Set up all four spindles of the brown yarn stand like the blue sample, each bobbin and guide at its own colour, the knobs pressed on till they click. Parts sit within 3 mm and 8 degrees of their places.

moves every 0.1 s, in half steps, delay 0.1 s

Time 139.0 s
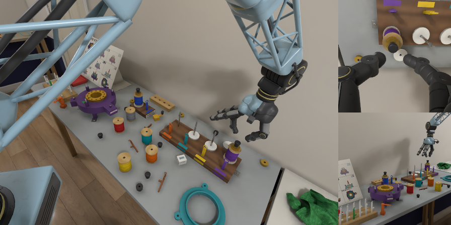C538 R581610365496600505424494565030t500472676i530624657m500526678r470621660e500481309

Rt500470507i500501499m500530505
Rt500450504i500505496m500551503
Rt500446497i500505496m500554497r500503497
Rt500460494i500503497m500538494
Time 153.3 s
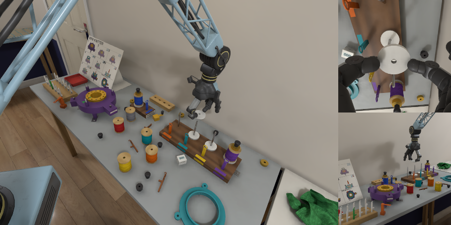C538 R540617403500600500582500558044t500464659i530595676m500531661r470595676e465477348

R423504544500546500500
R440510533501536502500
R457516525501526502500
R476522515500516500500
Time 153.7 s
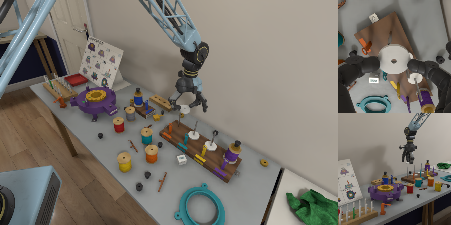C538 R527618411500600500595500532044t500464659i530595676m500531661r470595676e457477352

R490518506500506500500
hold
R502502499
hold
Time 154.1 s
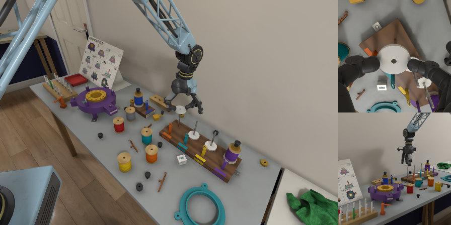C538 R524622413500600500597500525044t500464659i530595676m500531661r470595676e456478355

hold
hold
R503504501499500498500
R504508502
R504510502
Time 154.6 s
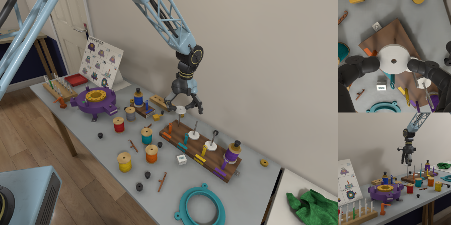C538 R524622413500600500597500526044t500464659i530595676m500531661r470595676e456478355

R502510499
R499508498
R498510501
R500510500
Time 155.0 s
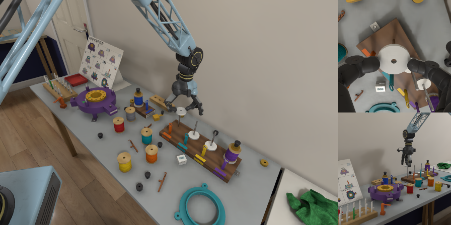C538 R524624413501600499597500526044t500464659i530595676m500531661r470595676e456480356

R500508500
R500504500
hold
hold
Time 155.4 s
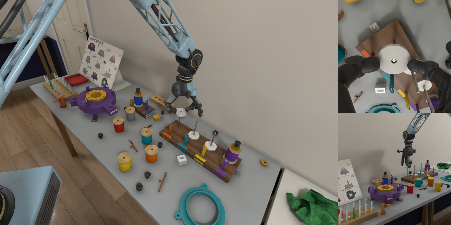C538 R524626413501600499597500526044t500464659i530595676m500531661r470595676e457481357

hold
R500508500
R500522500
R500546500
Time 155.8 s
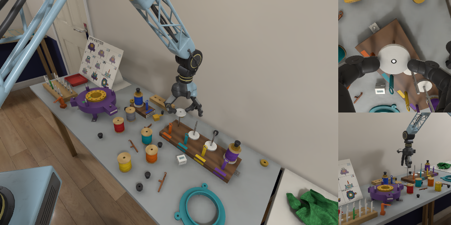C538 R524627413501600499597500526044t500464659i530595676m500531661r470595676e457481357

R500562500502502499500
R500572500
R500570500
R500562500
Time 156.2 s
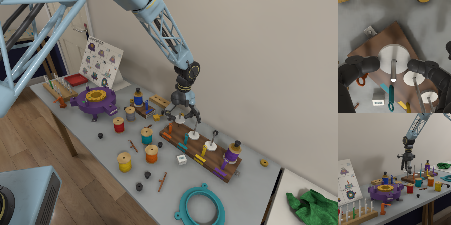C538 R525640413501600500597499525044t500464659i530595676m500531661r470595676e460486360

R500550500
R500532500
R500520500
hold
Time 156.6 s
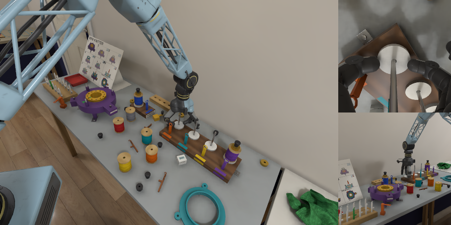C538 R524649413501600500597499525044t500464659i530595676m500531661r470595676e463493364

hold
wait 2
R500498500t500506497m500491497r500499501
R500496500t500502499m500497499r500499500
Rt500500501m500501500r500500499
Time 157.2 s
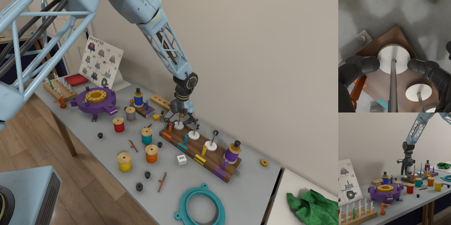C538 R524649413501600500597499525044t500464659i530595676m500531661r470595676e463493364

R500496500r500501500
R500496500t500499501m500502500r500501500
R500494500t500498504i500502499m500503500r500502499
Rt500495507i500508496m500505503r500508496
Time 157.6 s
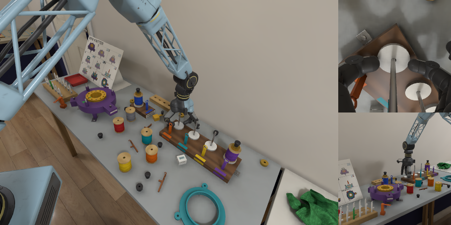C538 R525649413501600500597499525047t500463660i530595676m500533661r470596676e463493364

R499494498t500496506i500517491m500506505r500518490
R499488498t500498502i500517490r500520488
R500476500t500500498i500516489m500502502r500515490
R500456500i500514489r500512491
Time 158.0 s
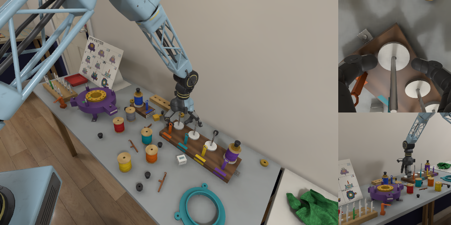C538 R525646413501600500597499525056t500459665i530613666m500539666r470615664e462491363

R499436498i500511492r500508494
R499414498r500506495
R497406499i500503497r500504497
R498410501
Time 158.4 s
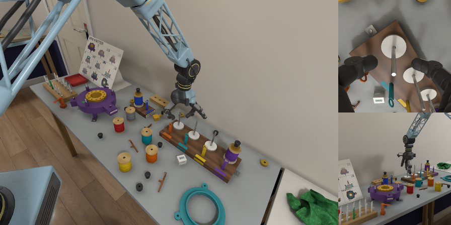C538 R525633413501600501597499525056t500460663i530624658m500539666r470623658e459485359

R500420500i500501499
R502436499i500505496
R500450500i500505496
R498468501
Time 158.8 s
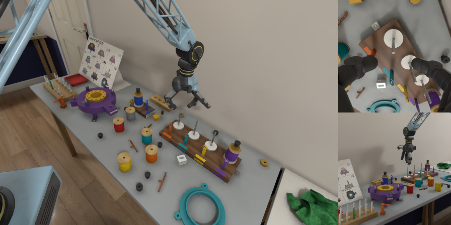C538 R524616413501600501597499525056t500460663i530625657m500539666r470625657e454476353

R498480501
R500492500
hold
hold
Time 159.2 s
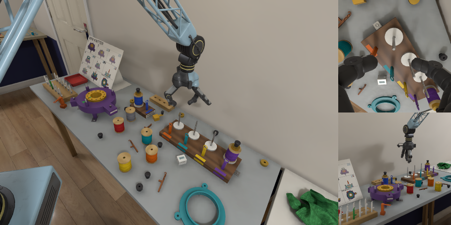C538 R524614413501600500597499525056t500460663i530624658m500539666r470625657e453475352

hold
Rt500498503m500502502
Rt500486510m500513509
Rt500467515m500532514
Rt500458511m500539511
Rt500463505m500534505
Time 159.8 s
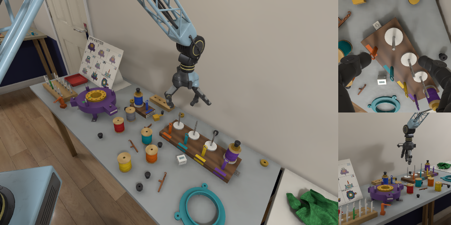C538 R524614413501600500597499525113t500432677i530624658m500568679r470625657e453475352

Rm500523499
Rt500488498
hold
hold
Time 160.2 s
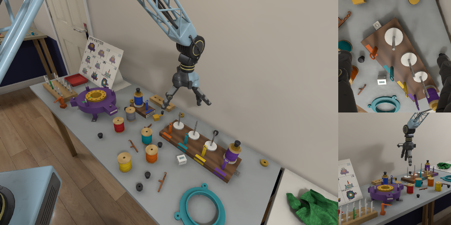C538 R524614413501600500597499525153t500409677i530624658m500590678r470625657e453475352

R495502492t500502499i500501499m500497500
R489504483500502500500t500506500m500493500
R479510466500506500500t500509500m500490500
R469516451499510498500t500510499m500490499
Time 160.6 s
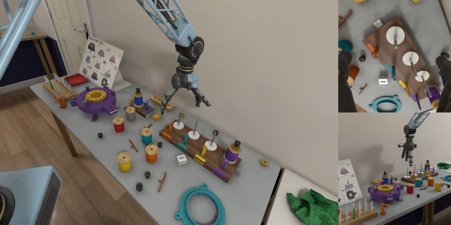C538 R522615410501600500597499523146t500414677i530623659m500583679r470625657e452473351

R458522434499514498500t500510499m500490499
R452524424501516497500t500508499m500490499
R449526419499516498500t500507500m500489500
R448526422499516498500t500506500m500489500
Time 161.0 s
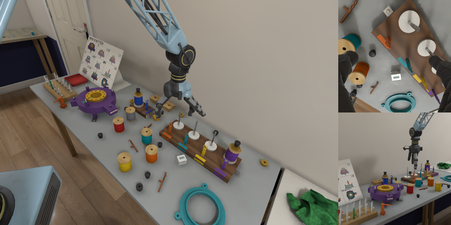C538 R515619397503600500599497514125t500423676i530623659m500572678r470625657e448469347

R450526421500516500500t500507500m500489500
R450526421500516500500t500507499m500489500
R450526421499514498500t500508499m500488500
R450526425497514499500t500508500m500488501
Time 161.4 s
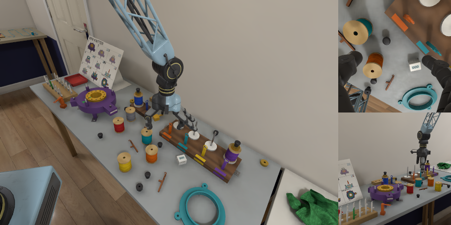C538 R503625379504600500600496502102t500432676i530623659m500557678r470625657e443462340

R457522432497514499500t500509500m500488500
R465518441500512500500t500509500m500489500
R470516453500508500500t500509500m500495500
R477512463498506501500t500509500m500496500
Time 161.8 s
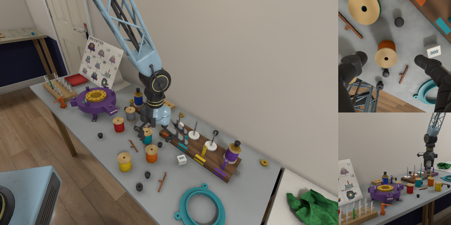C538 R495629367505600500600495493080t500441676i530623659m500544678r470625657e441460337

R484508475498506501500t500509500
R490506485t500510500
Rt500501500m500498500
Rt500509499i500500499m500484497r500498502
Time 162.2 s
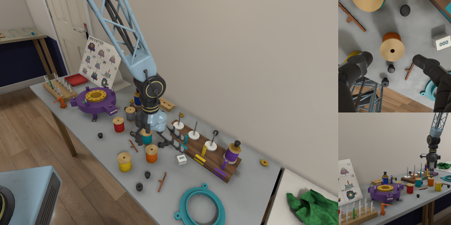C538 R493630363504600499599496491070t500450676i530623659m500543678r470625657e441459336

Rt500501500i500502498m500499500r500500499
Rt500505500m500503500
hold
R498506501i500505496r500505496
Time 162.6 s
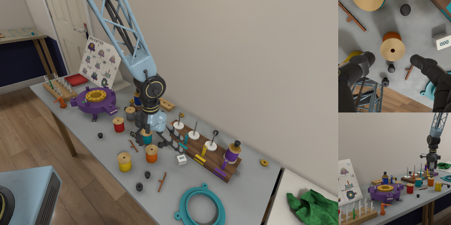C538 R493630363504600499599496491064t500453676i530621660m500540678r470621660e441459336

R498516501r500505496
R498532501i500503497
R498542501499500498500i500501499
R498542501
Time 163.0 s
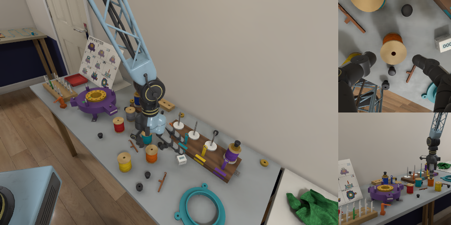C538 R493635363504600499599496491064t500455676i530625657m500542678r470624657e443461338

R498536501
R502524499
R500514500
R500506500
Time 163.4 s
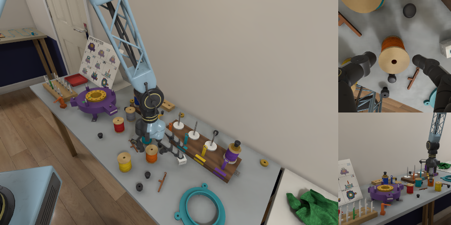C538 R493641363505600498599495491064t500455676i530625657m500542678r470625657e447465343

hold
hold
hold
R498500501501502502500t500502500m500499500
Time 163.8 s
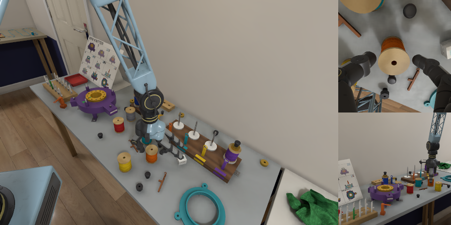C538 R493642363505600498599495491064t500455676i530625657m500542678r470625657e448466343

R498502501t500505500m500495500
R500502500
Rt500505500
Rt500505500m500496500
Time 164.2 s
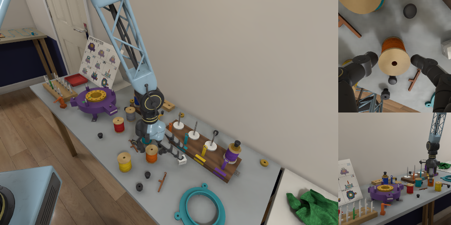C538 R493642363504600499599496490057t500459676i530625657m500539678r470625657e449466343

Rt500505500m500496500
Rt500505500m500496500
Rt500505500m500496500
Rt500505500m500496500
Rt500502500i500499501m500497500r500499501
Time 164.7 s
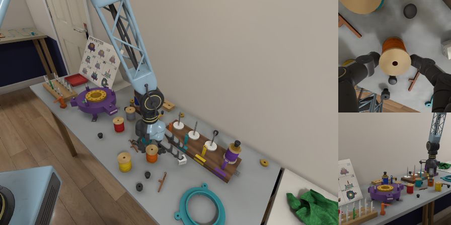C538 R492642363504600499599496490047t500464676i530625657m500535678r470625657e449466343

Rt500505498i500496504m500492498r500497503
Rt500508497i500493506m500486496r500493506
Rt500509497i500492507m500485496r500491507
Rt500510498i500490508m500485497r500492507
Ri500492506m500485497r500492506
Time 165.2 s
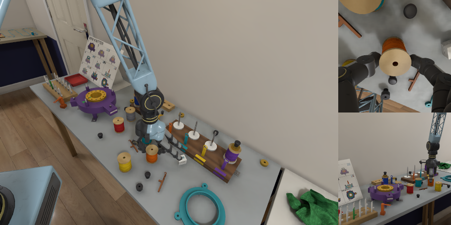C538 R492642363504600499599496490045t500466675i530617664m500533677r470617663e449466343

Rr500492506
Ri500495503r500492505
Rr500492505
R500490500
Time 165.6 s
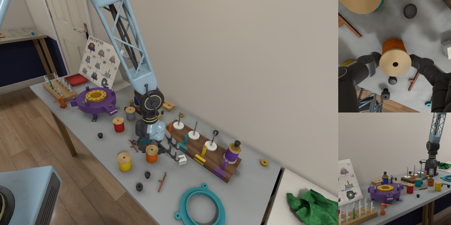C538 R493642363504600499599496490043t500466676i530609670m500533678r470608670e449466343

R500474500i500495503r500493504
R504448507i500494504
R511426517502498499500
R526416541500496500500r500497501
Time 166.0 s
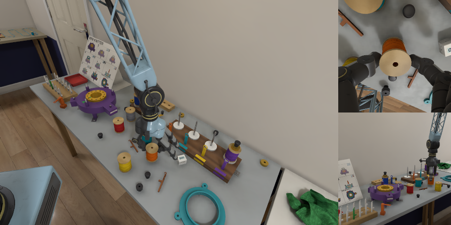C538 R493635364504600499599496490043t500466676i530604673m500533678r470601674e443461338

R540416563500494500500i500500499r500497501
R552428583500492500500
R558440591500490500500i500500499r500496501
R560448595499490498500i500496502
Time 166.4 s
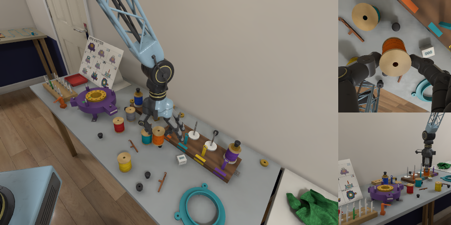C538 R500621375504600500600496494043t500466676i530602673m500533678r470598675e438459337

R562450598499490498500i500493503r500497501
R561452596502490499500
R560452592502490499500
R553458585502490499500
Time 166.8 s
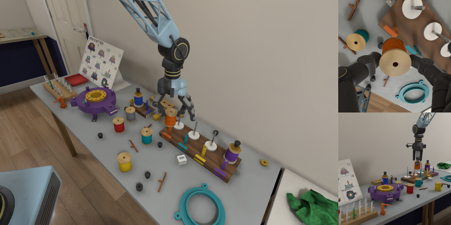C538 R514609397505600500600495502043t500466676i530596676m500533678r470594676e441465344

R545466575502492499500
R536490558502494499500
R527512540
R514524522500498500500
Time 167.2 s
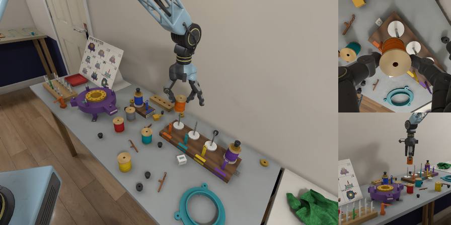C538 R522604410505600500600495507043t500466676i530595676m500533678r470594676e444469349

R505520508
R500512500
R499504498502500499500
hold
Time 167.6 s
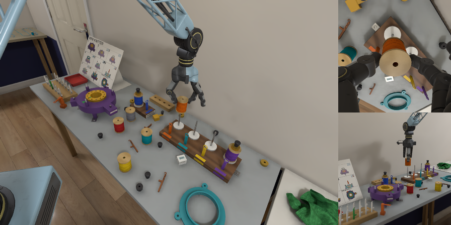C538 R524608413505600500600495508043t500466676i530595676m500533678r470594676e447472352

hold
R500502500
R499506503499500498500
R498508504
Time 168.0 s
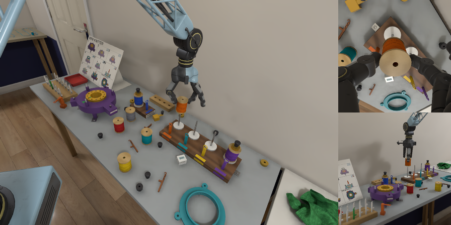C538 R524609413505600500600495508043t500466676i530595676m500533678r470594676e446472353

R498510504
R500510500
R500510500
R500510500
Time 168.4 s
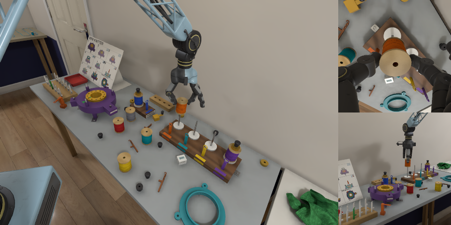C538 R524610414506600500600494508043t500466676i530595676m500533678r470594676e446473353

R500510500
R500510500
hold
hold
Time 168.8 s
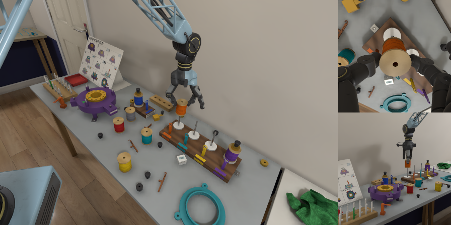C538 R524613414506600500600494508043t500466676i530595676m500533678r470594676e447474354

hold
hold
R499508498
R499520498498500501500
R500540500
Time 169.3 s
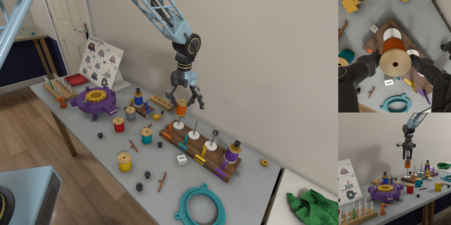C538 R524613414506600500600494508043t500466676i530595676m500533678r470594676e447474355

R501556502
R500568500
R501566497
R501556497
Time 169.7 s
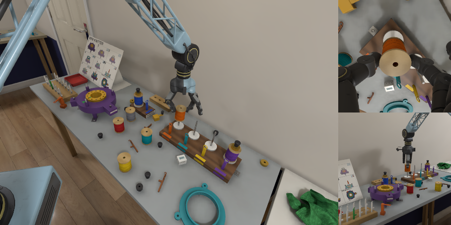C538 R524625414505600499600495508043t500466676i530595676m500533678r470594676e451481360

R500542500
R497528499
R500518500
R500508500500500500500
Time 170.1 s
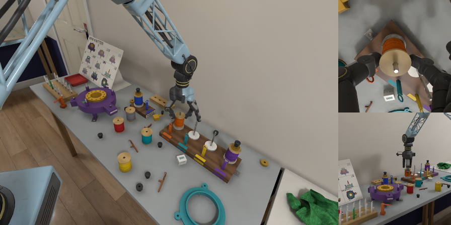C538 R524633413505600499600495508043t500466676i530595676m500533678r470594676e453484362

hold
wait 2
Rt500504499m500493498
R500502500t500499500m500499500
Rm500501500
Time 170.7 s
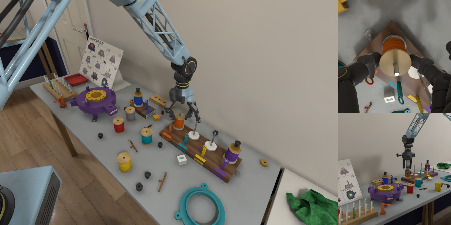C538 R524634413505600499600495508044t500466676i530595676m500533678r470594676e453485363

Rt500499500
Rt500499500m500501500
R499498498t500498500m500501500
R499488498t500494500i500502499m500505500r500502499
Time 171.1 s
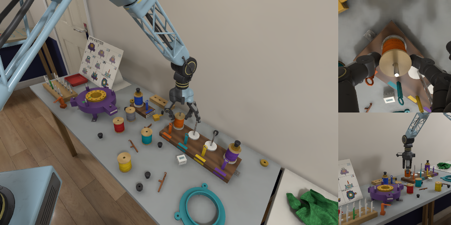C538 R524635413505600499600495508047t500464676i530595676m500534678r470594676e453485363

R499474498t500491500i500514492m500508500r500514493
R499448498i500517491r500517491
R491426494500502500500i500521487r500521488
R467416481500510500500i500517489r500518488
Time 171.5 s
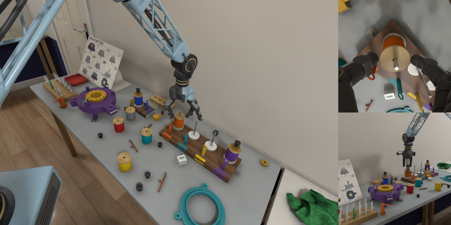C538 R523630413505600499600495508060t500458676i530606670m500540678r470605671e451482361

R440426465500518500500i500512491r500513490
R419466450500526500500i500507494
R407506443499530503500r500504496
R406538441499530503500r500504496
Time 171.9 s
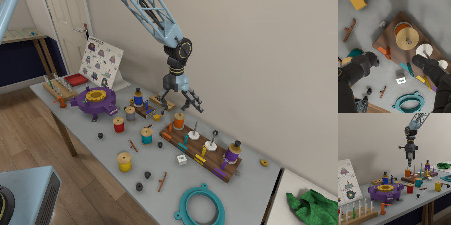C538 R513616407506600499600494496063t500456676i530623659m500542678r470621660e441470352

R410548443498528501500r500505496
R418548448498526501500i500501499
R428542458498522501500
R445534466500518500500r500501499
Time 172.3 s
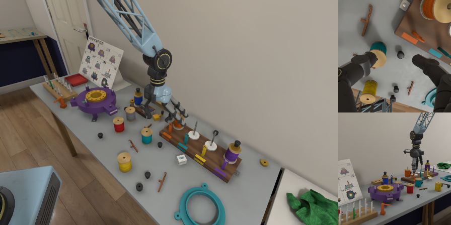C538 R495624395505600498597495476063t500456676i530624657m500542678r470624658e432467350

R457526473500514500500
R469518481500510500500
R481510488
R492504495
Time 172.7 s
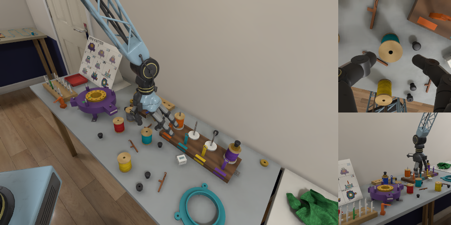C538 R485630390505600498594495466063t500456676i530625657m500542678r470625657e428466350

hold
hold
R500508500499502503500
R498518501
